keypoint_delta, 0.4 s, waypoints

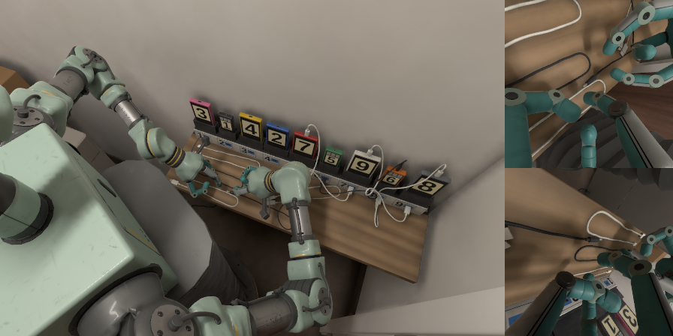R -70 858 404, -58 76 30, -69 -65 31, 31, tips 0 28 102, 19 11 147, -18 10 146. L -151 857 411, 65 73 -18, 71 -68 -19, 10, tips 0 0 146, 16 -10 108, -17 -10 109. Base. Camera 1705, -4 88 48, 100 5 0

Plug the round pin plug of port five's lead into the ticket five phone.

R494506503494500474495508462t500500499i500500500m500500500 L500500500497503501504497499t500499500i500500501m500500500
